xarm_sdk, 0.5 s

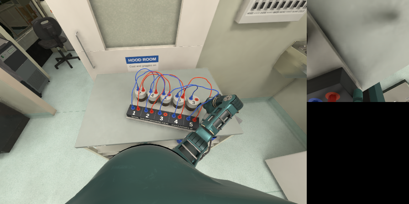R 410 -411 905, -2 -3 -100, -97 -24 2, 148, tips 0 -85 153, 73 42 152, -78 45 150. Base. Head -8 54. Camera 99 -22 1570, 58 -8 -81, -14 -99 -1
arm.set_servo_cartesian([409.7, -411.2, 905.2, 178.6, -1.5, -76.3])
arm.set_gripper_position(850)
arm.move_thumb(0.0, -84.7, 152.6)
arm.move_index(73.3, 42.3, 152.1)
arm.move_middle(-78.1, 45.1, 150.2)
base.move(0.0, 0.0, 0.0)
head.move(-8.2, 54.4)

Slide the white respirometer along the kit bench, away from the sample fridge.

arm.set_servo_cartesian([429.3, -374.2, 906.7, 179.4, 0.6, -77.0])
arm.move_thumb(0.0, -92.5, 149.5)
arm.move_index(73.3, 42.2, 152.1)
arm.move_middle(-81.4, 47.1, 147.7)
